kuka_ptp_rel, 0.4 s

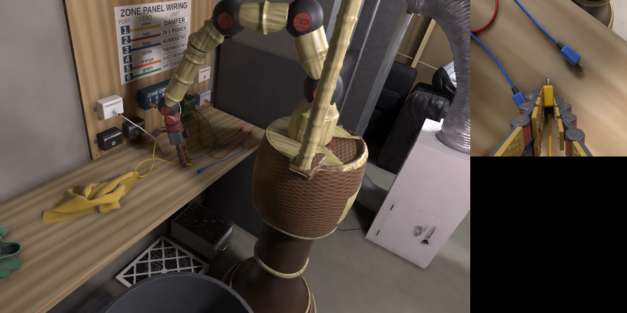R joints -19 29 59 67 -8 38 167, 498 133 886, -20 -16 -97, -62 79 0, 13. Torso joints 424. Base. Camera -228 1006 1738, 39 -72 -58, -83 -55 12

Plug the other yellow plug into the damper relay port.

PTP_REL {A1 -0.35, A2 -7.20, A3 1.25, A4 5.37, A5 -1.08, A6 -4.18, A7 -9.65}
GRIP(0.1)
